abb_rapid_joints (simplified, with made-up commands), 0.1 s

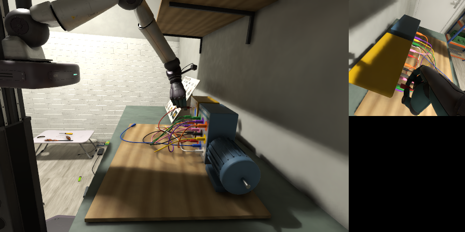R joints -14 65 30 74 114 -64 -14, 615 232 953, 31 24 -92, 2 -97 -24, 0, tips 17 36 106, 19 56 109, 7 45 63, -10 43 56, -22 42 50. Torso joints 829. Base. Camera 557 -652 1154, 0 97 -26, 100 1 6
MoveAbsJ [-14.0,65.5,30.2,73.5,113.9,-63.8,-13.8], v10, fine, tool0;
g_MoveTo 0.0;
Set_thumb [16.7,36.0,106.4];
Set_index [18.7,55.5,108.8];
Set_middle [6.8,45.1,62.5];
Set_ring [-10.1,43.5,56.1];
Set_little [-22.1,41.7,50.3];
Set_torso [829.4];
Set_base [0.0,0.0,0.0];

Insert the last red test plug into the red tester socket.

MoveAbsJ [-14.0,66.3,30.3,71.6,114.0,-64.3,-15.0], v80, fine, tool0;
Set_thumb [22.8,65.8,82.5];
Set_index [25.7,27.4,83.8];
Set_middle [6.8,45.1,62.6];
Set_ring [-10.1,43.5,56.2];
Set_little [-22.6,42.4,49.5];
Set_base [0.2,0.0,0.0];
